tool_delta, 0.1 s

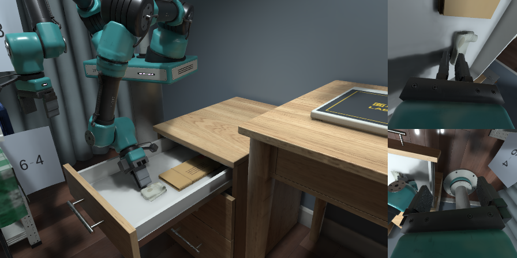R -486 260 775, 0 100 0, -91 0 42, 94. L -179 492 712, 42 79 -45, 55 -61 -57, 16. Camera 1011, -1 40 92, 100 3 0

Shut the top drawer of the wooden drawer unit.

R500500500 L500496485501500500501
